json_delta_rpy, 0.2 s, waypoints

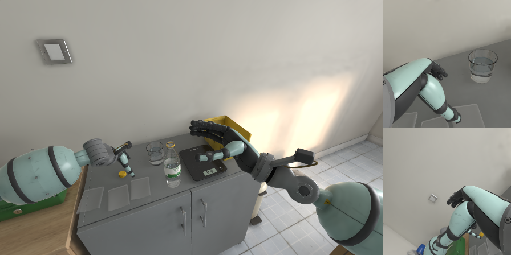R 416 137 345, -47 87 14, 88 45 14, 92, tips 15 -7 124, 21 100 125, 4 101 125, -12 101 122. L 493 463 82, 27 -19 -94, -61 -79 -2, 90, tips 15 6 124, 21 -99 125, 4 -99 125, -12 -100 121. Camera 132 35 552, 80 33 -50, 38 -92 -1

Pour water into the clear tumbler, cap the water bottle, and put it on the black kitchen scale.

{"right": {"position": {"x": 16.4, "y": 24.0, "z": -29.8}, "rotation": {"roll": 1.9, "pitch": 6.6, "yaw": -5.4}, "thumb": {"thumb_x": -0.1, "thumb_y": -0.2, "thumb_z": -0.1}, "middle": {"middle_x": 0.0, "middle_y": -0.6, "middle_z": 0.0}, "ring": {"ring_x": 0.0, "ring_y": -0.3, "ring_z": 0.1}}, "left": {"position": {"x": 0.5, "y": 20.5, "z": -2.2}, "rotation": {"roll": 4.2, "pitch": 6.8, "yaw": -1.4}, "thumb": {"thumb_x": 0.1, "thumb_y": 0.0, "thumb_z": 0.0}, "index": {"index_x": -0.1, "index_y": 0.0, "index_z": 0.0}, "middle": {"middle_x": 0.0, "middle_y": -0.2, "middle_z": 0.0}, "ring": {"ring_x": 0.0, "ring_y": -0.2, "ring_z": 0.0}}}
